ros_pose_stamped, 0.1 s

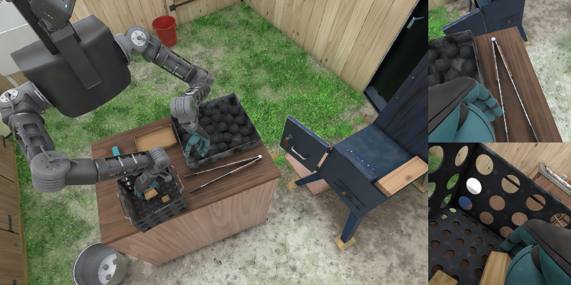R 432 -87 849, 0 0 -100, -22 -97 0, 48, tips 15 15 124, 21 79 126, 5 77 125, -13 73 122. L 507 142 1013, 14 -60 -79, -18 -80 58, 60, tips 15 -9 124, 21 -84 126, 4 -84 126, -12 -85 122. Base. Camera 974 -79 1870, -45 31 -84, 66 74 -8
right_pose: {position: {x: 0.4316, y: -0.0874, z: 0.8494}, orientation: {x: -0.994, y: 0.112, z: -0.002, w: 0.001}}
right_gripper: {position: 0.0479}
right_thumb: {thumb_x: 0.0153, thumb_y: 0.0151, thumb_z: 0.1244}
right_index: {index_x: 0.0211, index_y: 0.0787, index_z: 0.1257}
right_middle: {middle_x: 0.0046, middle_y: 0.0774, middle_z: 0.1253}
right_ring: {ring_x: -0.0133, ring_y: 0.0726, ring_z: 0.1219}
left_pose: {position: {x: 0.5070, y: 0.1420, z: 1.0133}, orientation: {x: 0.943, y: -0.064, z: 0.094, w: 0.313}}
left_gripper: {position: 0.0595}
left_thumb: {thumb_x: 0.0149, thumb_y: -0.0094, thumb_z: 0.1244}
left_index: {index_x: 0.0206, index_y: -0.0837, index_z: 0.1257}
left_middle: {middle_x: 0.0041, middle_y: -0.0841, middle_z: 0.1256}
left_ring: {ring_x: -0.0125, ring_y: -0.0845, ring_z: 0.1218}
base: {forward: 0.0000, left: 0.0000, turn_left: 0.000}

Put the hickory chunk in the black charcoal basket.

right_pose: {position: {x: 0.4321, y: -0.0883, z: 0.8414}, orientation: {x: -0.994, y: 0.112, z: -0.003, w: 0.003}}
right_gripper: {position: 0.0335}
right_thumb: {thumb_x: 0.0153, thumb_y: 0.0201, thumb_z: 0.1244}
right_index: {index_x: 0.0211, index_y: 0.0758, index_z: 0.1257}
right_middle: {middle_x: 0.0046, middle_y: 0.0754, middle_z: 0.1253}
right_ring: {ring_x: -0.0123, ring_y: 0.0726, ring_z: 0.1219}
left_pose: {position: {x: 0.5069, y: 0.1413, z: 1.0132}, orientation: {x: 0.943, y: -0.064, z: 0.094, w: 0.313}}
left_gripper: {position: 0.0599}
left_thumb: {thumb_x: 0.0149, thumb_y: -0.0097, thumb_z: 0.1243}
left_index: {index_x: 0.0206, index_y: -0.0839, index_z: 0.1257}
left_middle: {middle_x: 0.0042, middle_y: -0.0843, middle_z: 0.1256}
left_ring: {ring_x: -0.0124, ring_y: -0.0847, ring_z: 0.1218}
base: {forward: 0.0000, left: 0.0002, turn_left: 0.000}
